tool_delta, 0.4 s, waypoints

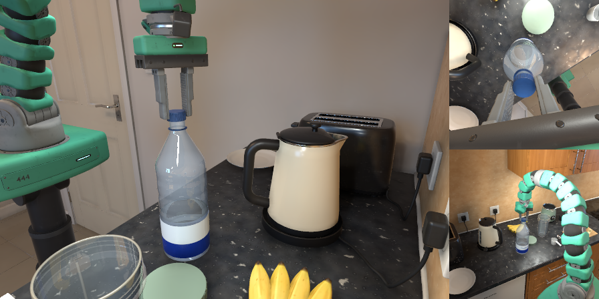R -88 96 487, -1 100 0, -83 -1 -56, 32. Camera 385, -1 33 94, 100 2 0

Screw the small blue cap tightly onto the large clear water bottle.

R499500515500500502490
